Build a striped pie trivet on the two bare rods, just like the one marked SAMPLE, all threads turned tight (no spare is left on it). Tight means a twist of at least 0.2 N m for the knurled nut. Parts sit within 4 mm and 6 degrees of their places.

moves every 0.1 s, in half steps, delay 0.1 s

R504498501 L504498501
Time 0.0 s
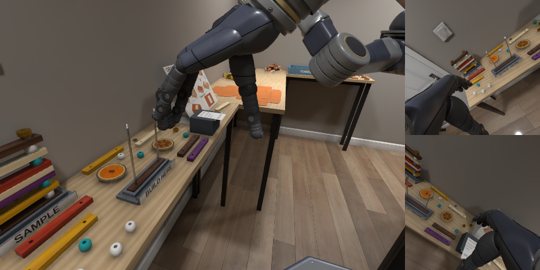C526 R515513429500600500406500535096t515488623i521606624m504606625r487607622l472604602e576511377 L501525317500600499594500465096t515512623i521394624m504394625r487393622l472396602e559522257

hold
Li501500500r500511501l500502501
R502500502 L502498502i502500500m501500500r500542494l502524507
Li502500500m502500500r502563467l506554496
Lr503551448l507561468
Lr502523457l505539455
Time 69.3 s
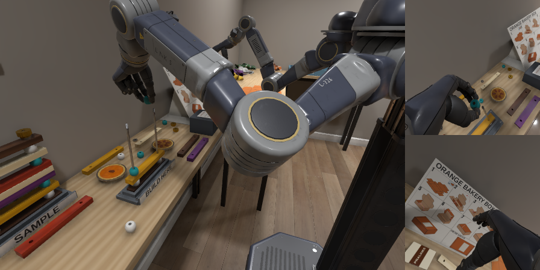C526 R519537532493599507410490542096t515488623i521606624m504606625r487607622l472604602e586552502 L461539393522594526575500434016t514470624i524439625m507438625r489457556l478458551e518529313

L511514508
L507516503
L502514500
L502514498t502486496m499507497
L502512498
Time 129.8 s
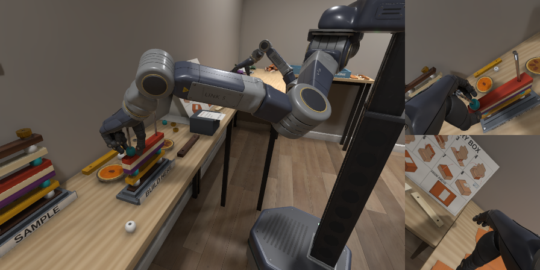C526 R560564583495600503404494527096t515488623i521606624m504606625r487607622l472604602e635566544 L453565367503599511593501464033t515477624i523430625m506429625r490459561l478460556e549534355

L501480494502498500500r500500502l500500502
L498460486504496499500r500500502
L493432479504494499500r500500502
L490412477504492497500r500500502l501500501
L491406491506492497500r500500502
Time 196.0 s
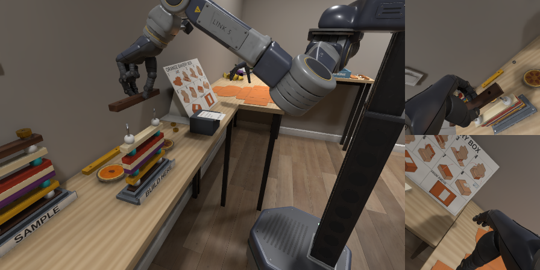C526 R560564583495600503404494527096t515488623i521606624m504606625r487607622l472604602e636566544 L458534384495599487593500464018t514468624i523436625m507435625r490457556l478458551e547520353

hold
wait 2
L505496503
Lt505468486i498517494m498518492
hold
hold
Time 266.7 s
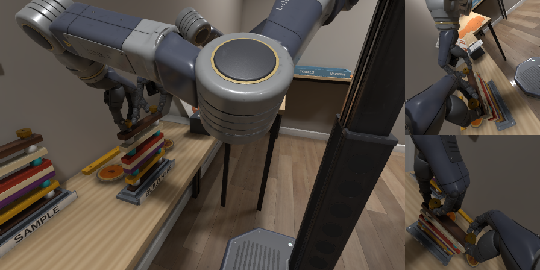C526 R463547395500600500407500536018t515530624i524564625m506564625r490541557l478541551e525516453 L453547367500600500455500411018t516470624i524438625m506436625r490457556l478458551e504509310

R505498503500548500500m500494498r500502499 L505498503500548500500
hold
hold
Lt499488497i499503499m500506498
Lt499487496m500507497
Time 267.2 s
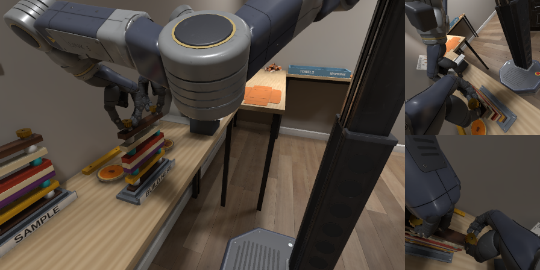C526 R463547395500600500416500554018t515530624i524564625m506564625r490543556l478541551e525514448 L453547367500600500437500422018t516470624i524438625m506436625r490457556l478458551e499506313

R502498502 Lt498488497m500506498
R502498502500498500500t501507498i499496499m500496499 L503500504500498500500t499493498i500502499m500504498
R502498502500492502500t500501500i500499500m500499500 L503500504500492500500t500499500i500501500m500501500
R504498501500474500500t500499500i500501500m500501500 L505500503500474500500t500501500i500499500m500499500
R505498503500438500500t500498500i500503500m500503500e505512558 L504500501500438500500t500502500i500497500m500497500e546524469
R503498504500410500500t500497500i500504500m500504500 L504498501498410500500t500502499i500496500m500495500
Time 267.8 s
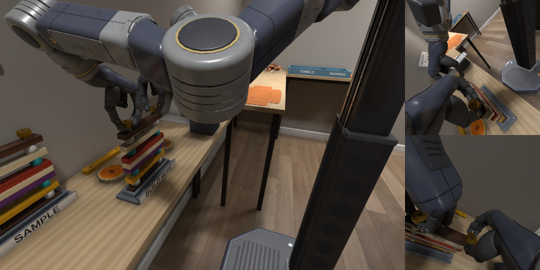C526 R463547395500600500409500541022t515528624i524565626m505565626r490543556l478541551e525516454 L453547367500600500450500413022t515473625i524437625m506435625r490457556l478458551e504509309

R505498503500398500500t500496500i500505500m500505500r500499501l500499501 L504498501500398500500t500503499i500495500m500495500
R504498501498396500500t500496500r500500503l501498503e516508577 L502496502500396500500e581542474
R504500499498394500500m501502500r500499504l500498505 L502496500500396500500r500500501l500500501
R502498500498396500500t500499500r500497504 L502498500500400500500i500498500r500502504l500501504
R500498502498402500500r500498505l500500502 L502500502500402500500t500501501r500501503l500501503
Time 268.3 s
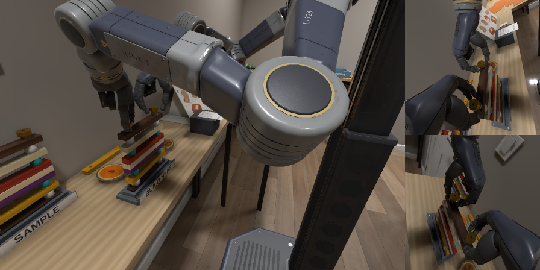C526 R464547395501600501414501450031t515524624i524570626m506570625r490542560l478539555e528517472 L453547367500600499541500409030t515476624i524432625m506430625r490457556l478458551e525520304

R500496502498404500500r500499505l501500502 L502498502500404500500i500499501r500502506l501502505
R500496502498406500500 L502498502500406500500i500499501l500500503e513530520
R502498500498406500500 L502498502500406500500r500500504l500500503
R502498500498406500500r500500501l500500502 L502500500500406500500r500500502l500500502
R502498500498406500500r500500501 L502500500500408500500r500500502
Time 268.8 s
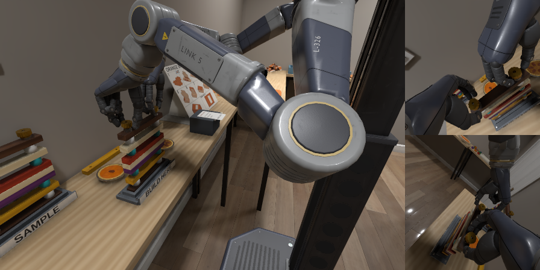C526 R463547396501600501484501401032t515523624i524570626m506570625r490540565l479539558e522509467 L453547367500600500597500475032t515477624i524430626m506430625r490459563l478460557e528529311

R502496500498432500500 L502500500498434500500
L504500501498470498500r500500502l501500501e476498514
L504498499
R507500503500500502500
Ll500501501
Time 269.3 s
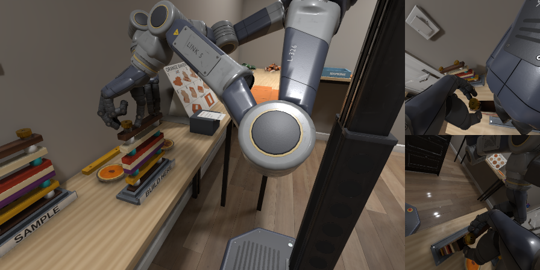C526 R463547395501600500523500403032t515523624i524570626m506570625r490540566l478539559e519503460 L453547367500600500599500513032t515477625i524430626m506430625r490459566l479460559e523531315

hold
L502500502
hold
hold
L504500501
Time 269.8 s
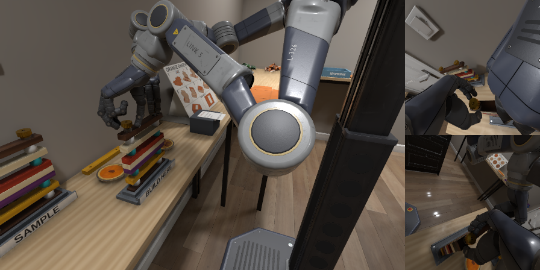C526 R463547395500600500523500403032t515523624i524570626m506570625r490540566l478539559e519503460 L453547367500600500599500513032t515477625i524430626m506430625r490459566l479461560e523531315

hold
hold
Rt500502500i500497500m500498500 Lt500498500i500503500m500501500
R502498502t500510500i500494500m500495500 Lt500494500i500506500m500509500
Rt500505500i500494500m500495500 L502500502i500506500m500510500
Rt500504500i500494500m500494500 Lt500495500i500506500m500505500
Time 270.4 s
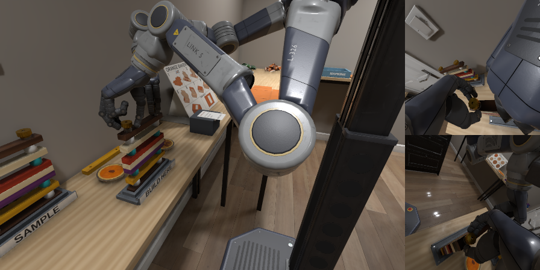C526 R463547395500600500523500403021t515529624i524566626m506566626r490540566l478539559e519503460 L453547367500600500599500513022t515473625i524435626m506436626r490459566l479461560e523531315

Rt500499500i500499500m500494500 Lt500498500i500505500m500498500
Rt500505499i500497499m500498499 Lt500495499i500502499m500503499r500500499l500500499
Rt501511497i499495498m500497498r500500497l501501498 Lt501491497i499504498m500506498r500500497l501500497
Rt501512497 Lt501491497m500507498
Ri499495499m500496498r500500497l501501497 Lt501490498i499505499m499507498r500500497l501499497
R505500503500526500500m499495498r500500497 L504498501500528500500r500500497l501499497
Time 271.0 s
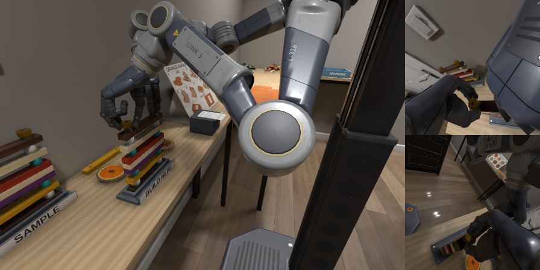C526 R463547395500600500523500403019t515530624i524564625m507565625r490540563l479540557e519503460 L453547367500600500599500513019t515471624i524437625m507436625r491460563l479461557e523531315

R504500501500564500500i499494498r500500497l500500498e523540559 L504498501500564500500
R504498501500588500500r500500497l500500498 L504498501500586502500r499500497l500500498
R506498501500596500500t502511497i499494498m500495498r500500497l500500498e542562538 L504498501500594502500t499490497i499506498m500507497r499500497l500500498
R504498501500600500500t502513496i499493498m500494498l500501498e545572505 L502498502502598502500t499487496i499507498m500508497l500500498
R502498502500602500500t502514496i499492498m500493498r500501497l500501498 L502498502502598500500r500499497l500499498
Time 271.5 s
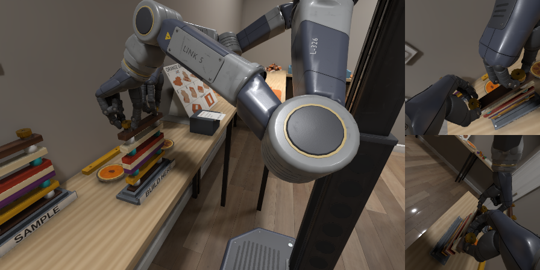C526 R464547395500600500458500409018t515531624i524564625m506564625r490540559l479540554e528517471 L453547367500600499586499449018t516471625i523438625m506437625r490460559l479460553e529523304

R500498502500602500500l500501498 L502498502500600500500t500486496
R500498502500604500500 L502498502500602502500l500499499
R502498502500606500500m500493497r500501499l500501499 L502498502502604502500r500499499l500499499
R502498502500608502500 L505498503502604500500
R503498504500608502500 L505498503500604500500e415454529
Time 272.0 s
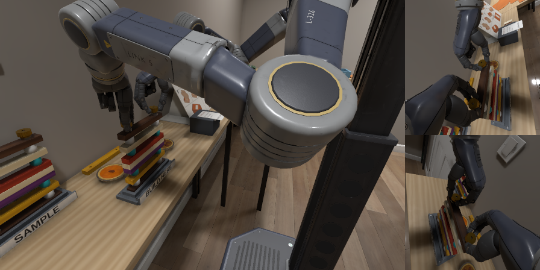C526 R464547395501600499401501483018t515531624i524564625m506564625r490541557l478542551e530522461 L453547367500600500509500400018t516470624i524438625m506437625r490458557l478459551e514513304

R503498504500606500500r499501499 L505498503500604502500t499486496r500498499
R503498504502594500500 L505498503502592502500t499487496
R503498504502554502500 L505498503502552500500t498490497i499504499m501506498
L505498503500516500500t499489497i499505499
R505496503500502500500 L505498503t499490497i500504499m500505498
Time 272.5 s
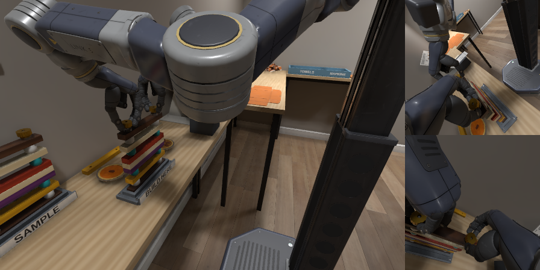C526 R463547395499600500416499554018t515531624i524563625m506564625r490542556l478542551e527518445 L453547367500600501441501419018t515471624i523438625m506437625r490457556l478458551e500506311

hold
hold
hold
R502498502500494500500t501509498i499495499m500496499 L502500502500494500500t499493498i499502499m500503498
R502498502500482500500t500502500i500499500m500499500 L504498501498484500500t500498500i500501500m500501500e511500490
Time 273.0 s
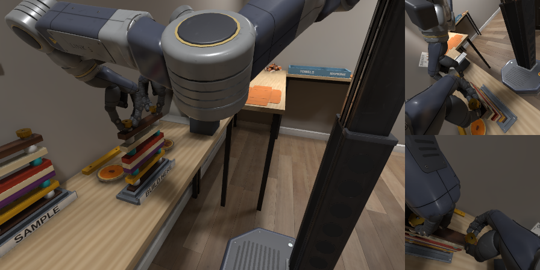C526 R463547395500600500416500554018t515531624i524564625m506564625r490542556l478542551e527518446 L453547367500600501441501419018t515471624i524438625m506437625r490457556l478458551e500506311

R503498504500448500500t500499500i500501500m500501500 L505498503498450500500t500501500i500499500m500499500
R505498503498416500500t499498500i500502500m500503500e511522575 L505498503500418500500t501502500i500497500m500498500e565532462
R507498503498400500500t499497500i500504500m500504500 L504498501500402500500t501503500i500496500m500496500
R504500501500396500500t499496500i500505500m500505500r500500501l500500501 L504498501500398500500t501504500i500493500m500494500r500501501l500500501
R502500500500396500500t500496500r500500503l501498503 L502498502500398500500i500494500m500495500r500502504l500501504e576538478
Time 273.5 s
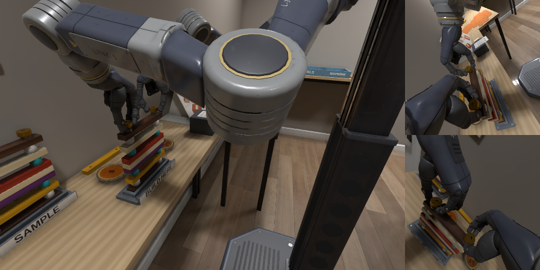C526 R463547396500600500400500492025t515527625i524567626m506567625r490542556l478542551e530522462 L453547367500600499501499400025t515475624i524435625m506434625r490457556l478458551e516514303

R502498500498396500500r500499504l501497504 L502498500500400500500t500501500r500501503l500501503
R502498502498398500500i499501500m500501500r500498507l500499504 L502498500500402500500r500502506l501502505
R502498502498400500500r500500504l500500502 L502498502500402500500r500501504l500500503
R502498502498400500500r500500504l500500502 L502498502500402500500r500500504l500500503
R502496500498400498500r500500502 L502498502500404500500r500500502l500500502
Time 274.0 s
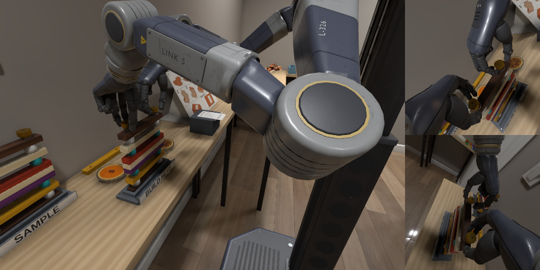C526 R463547396500600501448501414031t515524625i524570626m506570625r490541563l478540556e528517469 L453547367500600500581499441032t515477624i524430625m506430625r490459562l478460557e529523304

R502496500498402498500r500499503l500500502 L502498500500406500500r500500502
R502498500498404500500 L502500500498406500500r500500502e459524547
R502498500498430500500 L502500500498430500500r500500502l501500501
R504496499498468500500l501500501 L502500500498468500500r500501501
L504500499
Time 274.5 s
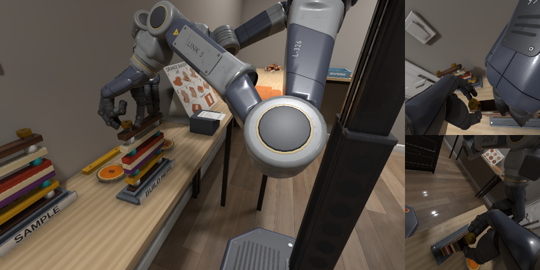C526 R463547395501600500522500403032t515524625i523570626m506570625r490540566l478540558e519504458 L453547367499600500599501512032t515477624i524430625m506430625r490459566l479460559e523529313

L506498501l500501501
Rl500499501
hold
Rt500506500i500494500m500495500 Lt500494500i500505500m500505500
R502500502
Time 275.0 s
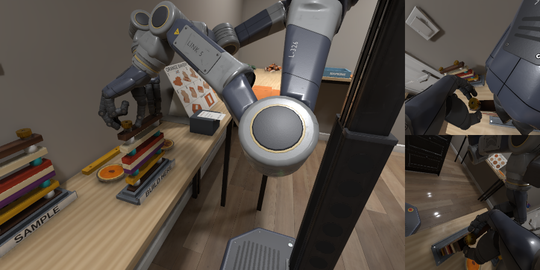C526 R463547395501600500523500403031t515524625i523570626m506570625r490540566l478539559e519504458 L453547367500600500599500513032t515477625i524430625m506430625r490460566l479461560e522529314

Rt500506500i500494500m500495500 Li500505500m500505500
Rt500505500i500494500m500495500 Lt500495500i500505500m500505500
Rt500502499i500498499m500499499 Lt500500499i500503500m500503500
Rt501507498i500496499m500497499r500500499l501500499 Lt500495498i499502499m500503498l500500499
Rt501512496i499494498m500495497r500500497l501500497 L502500502t501489496i499504498m500505497r500500497l501500497
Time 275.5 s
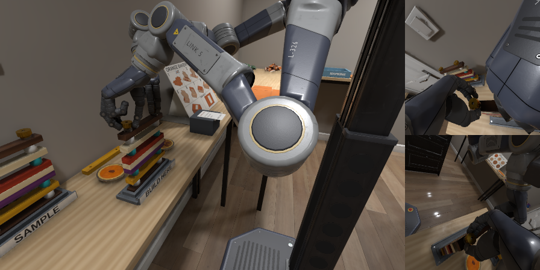C526 R463547395501600500523500403020t515529625i524564626m506565626r490540566l478539559e519504458 L453547367500600500599500513021t515472624i524436626m506436626r490460566l479461560e522529313

Rt501514496i499493498m500493498 Lt501485496i499505498m500506497
R502498502500508502500t501514496i499492498m500492498r500500497l501500497 L502498502500508500500r500500497l501499497
R502498502500542502500r500500497l501501498 L502498502500542500500r500500497l501500497
R505498503500576500500l501501498e531552560 L504498501500574500500e534476454
R507498503500592500500m499493497r500500497l500500498 L506498501500592500500r500500497l500500498
